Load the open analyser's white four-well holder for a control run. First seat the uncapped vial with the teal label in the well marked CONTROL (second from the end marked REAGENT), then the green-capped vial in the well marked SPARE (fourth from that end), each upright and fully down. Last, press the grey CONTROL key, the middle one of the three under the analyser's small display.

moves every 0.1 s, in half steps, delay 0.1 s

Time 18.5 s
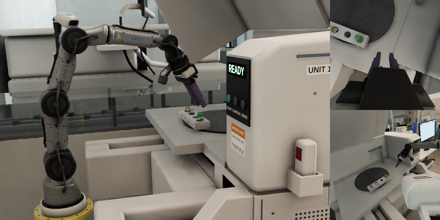C512 R529563571546586524546500411024e432504531

R497474398507518481500
R497474398505518480496
R497474398505518480500
R498474396505520480496
R498474396504522479500
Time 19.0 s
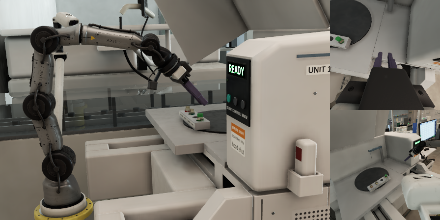C512 R529557546562575522532500405016e415503525

R498474396504522479497
R498472396504520479500
R496472395502520479500
R496474395500522478500
R500474397500522478492
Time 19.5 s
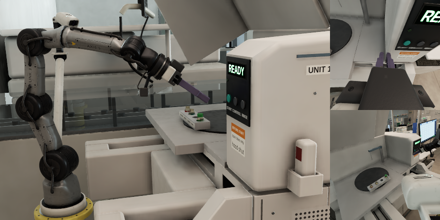C512 R528549514581558510512500401008e407505528

R510478400501520480500
R519484409500516482500
R529494438499508488500
R530502470499504493500
R520504492
